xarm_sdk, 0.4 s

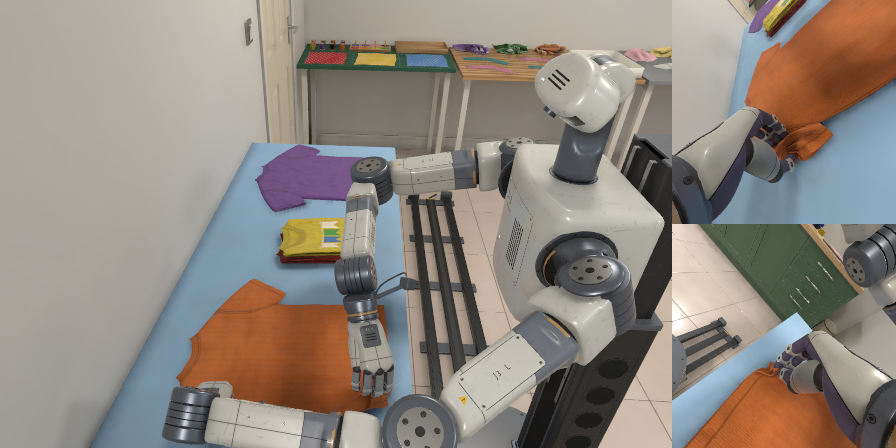R 381 177 36, -2 6 -100, -31 95 6, 0, tips 15 52 120, 25 56 126, 4 51 123, -12 49 122, -28 51 109. L 664 273 15, 4 -2 -100, -14 99 -2, 27, tips 16 -30 122, 21 -71 124, 4 -75 124, -12 -73 122, -28 -75 109. Base. Camera 426 797 816, 5 -83 -55, -100 -6 1
right.set_servo_cartesian([380.8, 177.4, 35.9, 176.7, 0.0, -162.1])
right.set_gripper_position(0)
right.move_thumb(15.2, 51.6, 120.0)
right.move_index(24.7, 56.3, 125.6)
right.move_middle(4.3, 50.8, 123.3)
right.move_ring(-12.2, 49.2, 121.7)
right.move_little(-27.7, 51.3, 109.2)
left.set_servo_cartesian([664.0, 272.9, 14.7, -178.6, 2.1, -172.0])
left.set_gripper_position(242)
left.move_thumb(15.8, -30.4, 121.9)
left.move_index(20.8, -70.9, 124.4)
left.move_middle(4.1, -74.6, 124.2)
left.move_ring(-12.4, -73.1, 121.8)
left.move_little(-27.8, -74.9, 109.1)
base.move(0.0, 0.0, 0.0)

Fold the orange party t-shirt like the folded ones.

right.set_servo_cartesian([381.0, 177.6, 35.8, 176.7, 0.0, -162.1])
right.move_thumb(18.4, 69.5, 110.0)
right.move_index(20.0, 38.2, 117.6)
right.move_middle(4.8, 46.8, 121.6)
right.move_ring(-12.2, 50.0, 121.7)
right.move_little(-27.5, 52.0, 109.2)
left.set_servo_cartesian([665.4, 269.1, 13.9, -178.6, 2.1, -172.0])
left.set_gripper_position(320)
left.move_thumb(14.7, -20.7, 124.8)
left.move_index(20.8, -72.4, 125.4)
left.move_middle(4.1, -72.8, 125.4)
left.move_ring(-12.4, -72.5, 121.8)
left.move_little(-27.8, -75.1, 109.1)
base.move(0.0, 0.1, 0.0)
